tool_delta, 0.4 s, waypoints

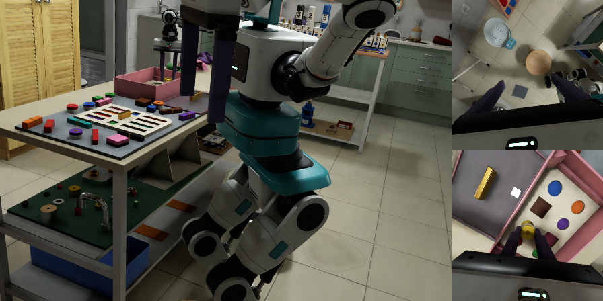R -211 432 1796, 0 100 0, -100 0 -5, 38. L -22 184 638, 0 100 0, -38 0 92, 128. Base. Camera 508, 4 38 92, 99 -10 0

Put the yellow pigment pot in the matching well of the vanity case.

R500500519500500500496 L500500500 B500500500
